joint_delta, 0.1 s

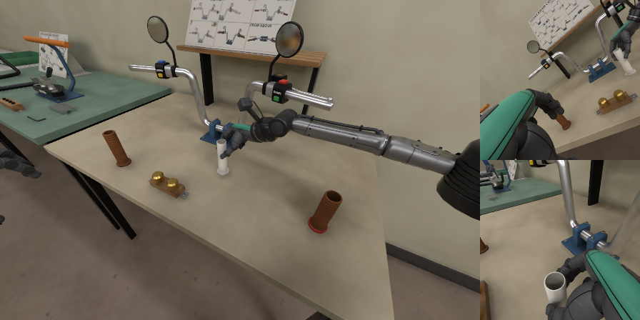R joints 99 38 -92 86 87 -32 54, 650 -5 91, -9 64 -76, 99 14 0, 28, tips 15 24 124, 23 66 125, 6 67 125, -10 40 67, -21 39 60. L joints 91 127 -76 139 117 -23 -21, 422 349 186, 43 -17 -89, -83 31 -46, 66, tips 15 -6 124, 23 -87 126, 7 -87 125, -10 -41 66, -22 -39 59. Torso joints 158. Base. Head -6 26. Camera 197 -9 427, 77 -9 -64, -10 -100 2

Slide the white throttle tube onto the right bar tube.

R500500500500500500500483t500501500i500495500m500498500r500500500l500500500 L500500500500500500500499t500500500i500500500m500500500r500500500l500500500 B500500500 E501500
